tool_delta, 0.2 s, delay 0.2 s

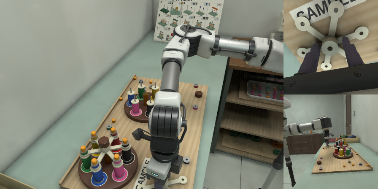R 33 544 341, -1 100 0, 45 1 89, 45. Base. Camera 576, -3 58 81, 100 5 0

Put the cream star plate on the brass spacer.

R500500500500500500462 B500500500
